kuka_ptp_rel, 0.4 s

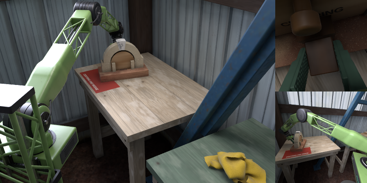R joints 1 65 57 -15 87 157, 1003 -80 58, -48 -24 -84, -45 89 0, 39. Torso joints 642. Base. Camera -675 -625 815, 84 22 -49, 23 -97 -4

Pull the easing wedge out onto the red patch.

PTP_REL {A1 -0.73, A2 2.81, A3 -7.58, A4 0.35, A5 4.77, A6 -0.58}
GRIP(27.9)
